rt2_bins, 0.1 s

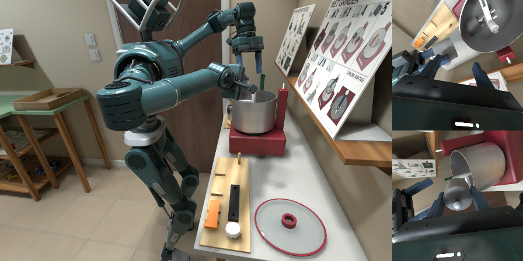R 405 -137 331, 45 79 -42, -21 -37 -91, 57. L 434 -97 381, 10 -27 -96, 87 49 -5, 73. Base. Camera 306 -905 551, -11 88 -45, 99 8 -7

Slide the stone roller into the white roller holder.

0 128 128 128 128 128 128 144 126 125 129 124 126 95 76 128 128 128
